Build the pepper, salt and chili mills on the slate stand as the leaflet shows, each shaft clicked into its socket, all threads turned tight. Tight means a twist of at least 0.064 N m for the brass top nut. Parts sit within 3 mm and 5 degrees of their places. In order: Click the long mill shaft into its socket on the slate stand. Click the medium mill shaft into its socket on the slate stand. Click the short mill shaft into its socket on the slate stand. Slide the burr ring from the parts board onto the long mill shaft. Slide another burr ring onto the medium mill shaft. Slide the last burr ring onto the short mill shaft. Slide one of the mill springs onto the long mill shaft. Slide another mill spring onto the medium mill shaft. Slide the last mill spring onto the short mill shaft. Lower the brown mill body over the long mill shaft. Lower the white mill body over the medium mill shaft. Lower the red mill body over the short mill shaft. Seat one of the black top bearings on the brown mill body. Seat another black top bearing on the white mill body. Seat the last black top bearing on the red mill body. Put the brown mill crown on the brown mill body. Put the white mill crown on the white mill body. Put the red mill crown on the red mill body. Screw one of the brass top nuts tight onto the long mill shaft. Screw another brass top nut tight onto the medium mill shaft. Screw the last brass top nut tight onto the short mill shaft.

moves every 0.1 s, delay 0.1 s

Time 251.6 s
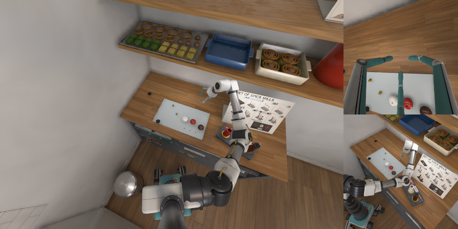C562 R571725413482593531547536419054t500466700i529517699m471517699e606688309

R547494483493500496500
R535494488495500497500
R520496492
R508497496
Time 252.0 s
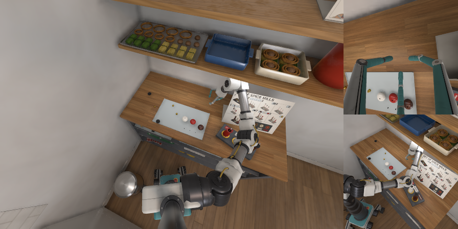C562 R587724407486596523548527417054t500466700i529517699m471517699e611683307

hold
hold
hold
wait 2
B500499503
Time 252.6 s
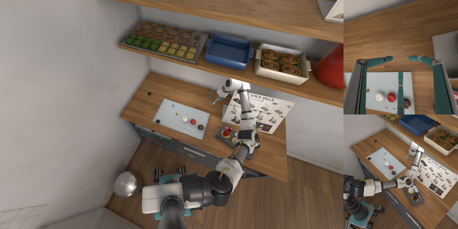C562 R588723407486596523548526417054t500466700i529517699m471517699e611682306

B500497510
B500494522
B499491534
B499488546
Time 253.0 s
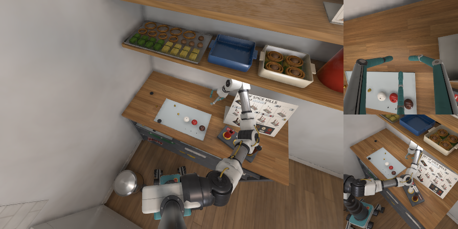C562 R588723407486596523548527417054t500466700i529517699m471517699e613682305

B499485555
B500483564
B500482571
B500480577
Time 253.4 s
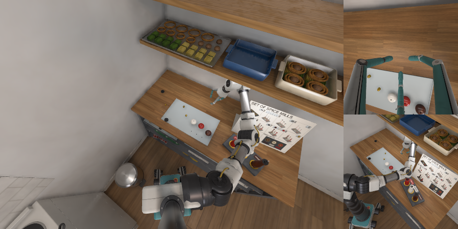C562 R589723407486596523548527417054t500466700i529517699m471517699e613682303

B500479580
B500479582
B500479582
B500479581
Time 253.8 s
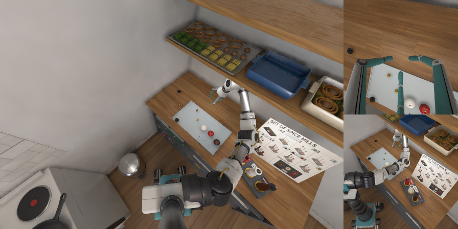C562 R588723407486596523548526417054t500466700i529517699m471517699e612682303

B500480577
B500481572
B499483564
B499485556
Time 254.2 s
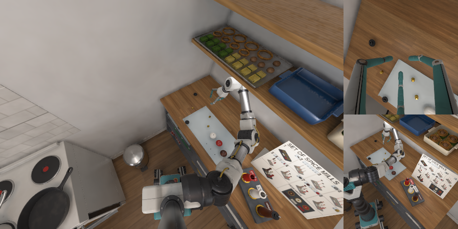C562 R588723407487596523548526416054t500466700i529517699m471517699e612682303

B499488546
B500491535
B500494523
B500497511
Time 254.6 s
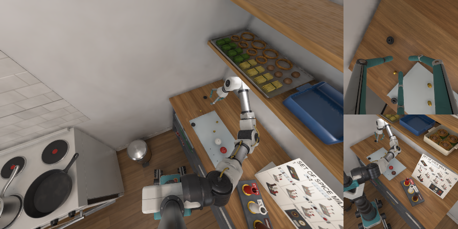C562 R588723407487596523548526416054t500466700i529517699m471517699e611682305

B502497510
B507494523
B514488541
B518484555
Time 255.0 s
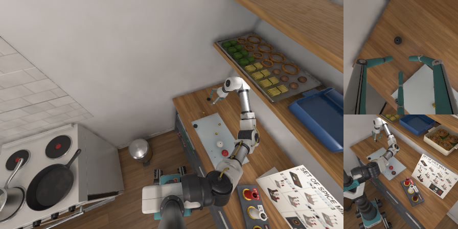C561 R588723407487596523548527417054t500466700i529517699m471517699e612682307

B520482562
B520482561
B517485553
B512490537
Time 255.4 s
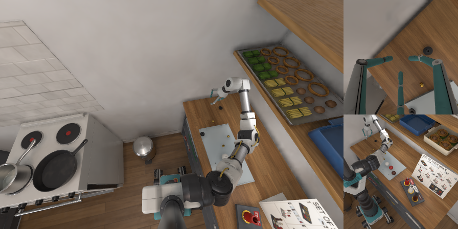C562 R588724407486596523548526417054t500466700i529517699m471517699e612682303

B506496518
hold
hold
hold
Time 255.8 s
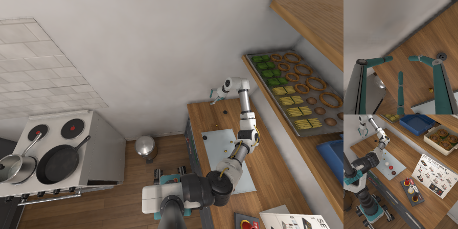C562 R587723406487596523548526417054t500466700i529517699m471517699e610682306

hold
hold
hold
hold
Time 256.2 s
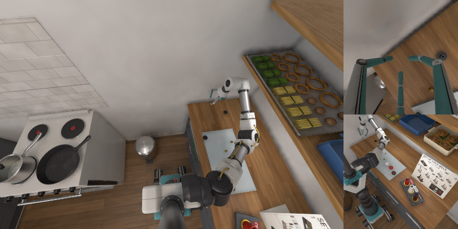C562 R588723407487596523548526417054t500466700i529517699m471517699e611682306

hold
hold
R509502496499500499500
R521506493497500498500
R537511489494500496500
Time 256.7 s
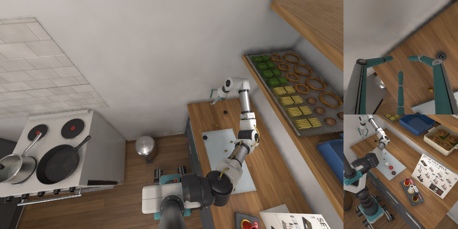C562 R589724407487596523548526417054t500466700i529517699m471517699e612682306

R546513486492500495500
R552515485490500494500
R554516484489500493500
R554517484489500493500
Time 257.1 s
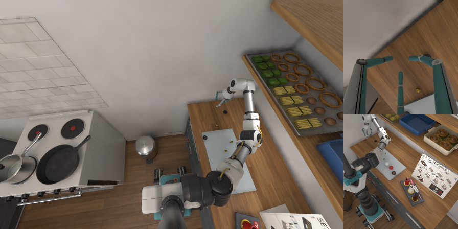C562 R603728402491599514550517415054t500466700i529517699m471517699e614679305

R550516485490500493500
R541513487492500495500
R529508490495500496500
R516504494
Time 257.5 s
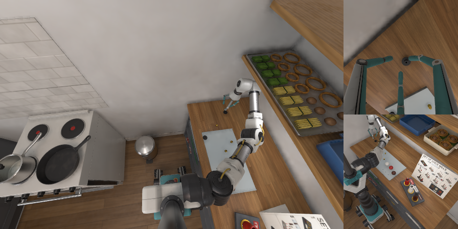C562 R621734397498600502550503414054t500466700i529517699m471517699e614675306

hold
hold
R499498498
hold
hold
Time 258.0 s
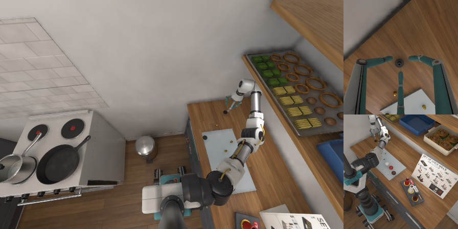C562 R626736395500600500550500414054t500466700i529517699m471517699e614675306

hold
R494502494t500502500i498499500m502499500
R490505489t500505499i495497499m505497499
R488507486t500502500i499499500m501499500
R489507487
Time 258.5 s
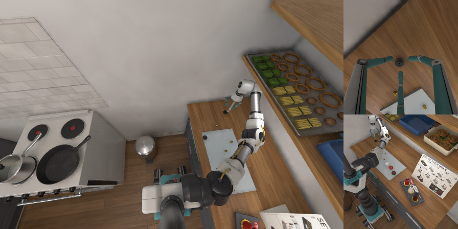C562 R625736394500600500550500414052t500468700i528516699m472516699e615676305

R492504491
hold
hold
hold
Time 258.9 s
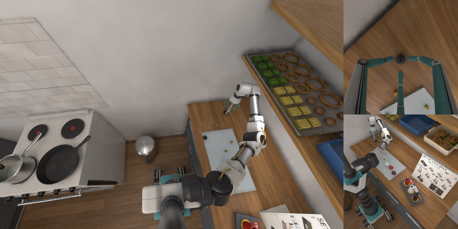C562 R622739391500600500550500414050t500469700i527515699m473515699e617678301

hold
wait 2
R499510499i499500500m501500500
R499521499
R499528499
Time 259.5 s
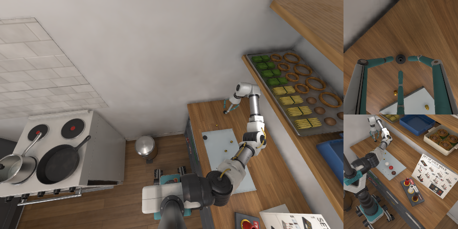C562 R622741391500600500550500414049t500469700i527515699m473515699e617678302

R499524500
R499515499
hold
hold
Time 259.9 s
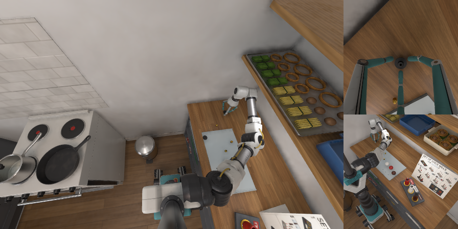C562 R622749391500600500550500414049t500469700i526515699m473515699e616681301

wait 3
Rt500503500i498499500m502499500
Rt500505500i496498500m504498500
Rt500505500i496498500m504498500
Rt500505500i496498500m504498500
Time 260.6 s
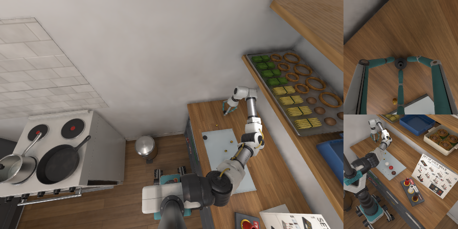C562 R622749391500600500550500414044t500472700i524514699m475514699e616681301

Rt500505500i496498500m504498500
Rt500505500i497498500m504498500
Rt500501500i501500500m500499500
Rt500504499i495497499m505497499
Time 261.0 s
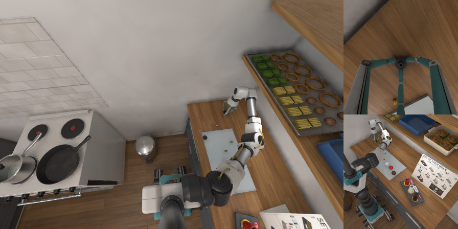C562 R622749391500600500550500414035t500478700i521512699m479512700e616681301

Rt500508497i489494496m510494496
Rt500511496i485491495m515492495
hold
Ri486492496
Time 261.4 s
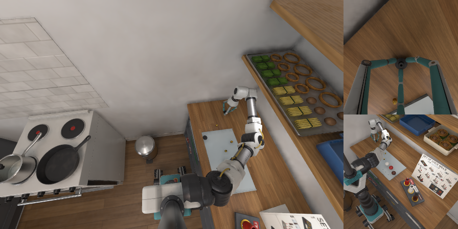C562 R622749391500600500550500414032t500479699i520512699m480512699e616681301

hold
Ri486493496
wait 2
R499488498
R499478498
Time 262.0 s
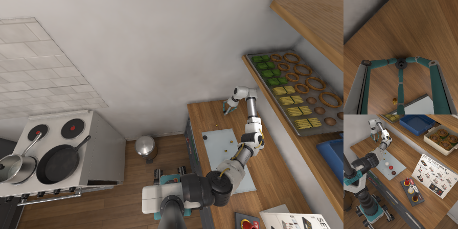C562 R622749391500600500550500414032t500480698i520512699m480512699e616681301

R498470497
R495470494e502494500
R488474485e506500493
R481477476t500508498i485493495e512502484
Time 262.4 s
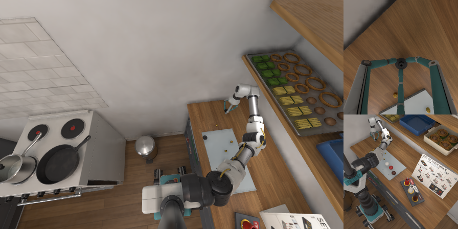C562 R621741391500600500550500414032t500480698i520512699m480512699e617679301

R473478465
R468478459
R466480457
R467483458m515494495
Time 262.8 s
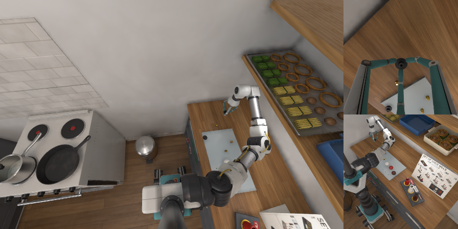C562 R614734381501600501550500414032t500480698i520512699m480512699e622679293

R473487466
R480490474
R488494485
hold
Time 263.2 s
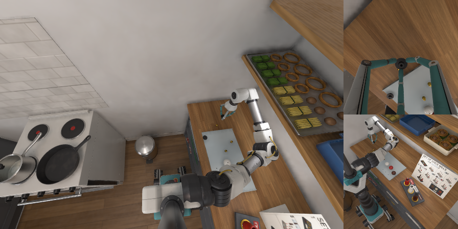C562 R604729370501600501550500414032t500480698i520512699m480512699e627678286

hold
hold
hold
hold
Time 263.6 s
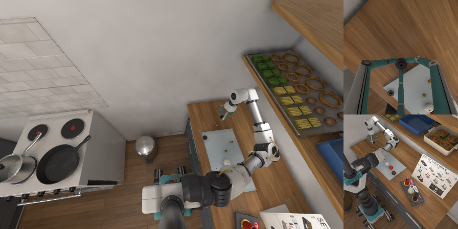C562 R603729368500600500550500414032t500480698i520512699m480512699e628678285

R499498499
Ri485494495
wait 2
B499501495
B494505482
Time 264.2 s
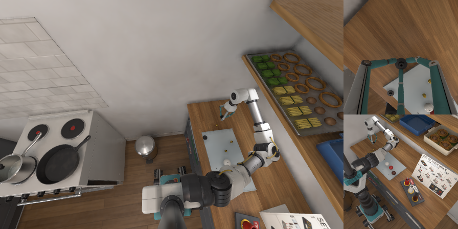C562 R603729368500600500550500414032t500480698i520512699m480512699e628678285

B488511464
B483516448
B480518438
B480519437
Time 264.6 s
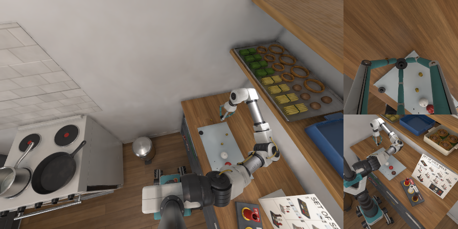C562 R602729368500600500550500414032t500480698i520513699m480512699e626678289

B482517443
Rt500507498m516494495 B486512456
B491506474
B497502488
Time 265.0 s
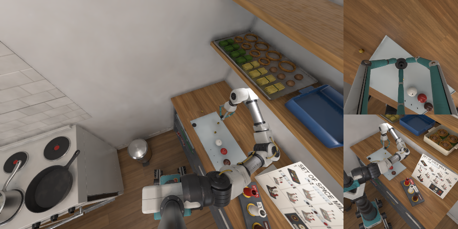C561 R603728369500600500550500414032t500480698i520512699m480512699e628678286

B500502489
B502505480
B502510467
B502514455
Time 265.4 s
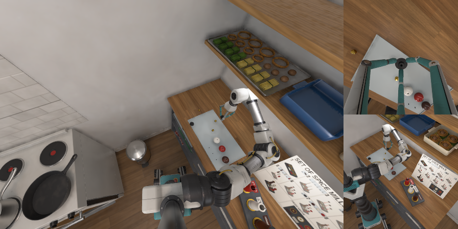C562 R603729368500600500550500414032t500480698i520512699m480513699e627678286

B501516445
B502518436
B502519429
B503520424
